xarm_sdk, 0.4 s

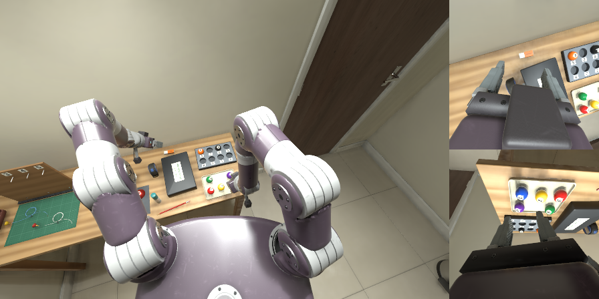R 366 -55 136, 45 17 -88, -47 88 -7, 50. L 565 359 188, 51 -11 -85, -20 -98 0, 80. Base. Camera 15 0 920, 57 -1 -82, -2 -100 0
right.set_servo_cartesian([366.1, -54.5, 136.2, -175.1, 28.2, -149.6])
right.set_gripper_position(450)
left.set_servo_cartesian([565.0, 359.1, 187.9, 179.7, -31.7, -11.6])
left.set_gripper_position(720)
base.move(0.0, 0.0, 0.0)

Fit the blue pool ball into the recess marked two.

right.set_servo_cartesian([365.6, -52.3, 107.6, -180.6, 27.7, -163.4])
left.set_servo_cartesian([565.2, 358.7, 187.8, 179.8, -31.7, -11.6])
base.move(0.1, 0.1, 0.0)
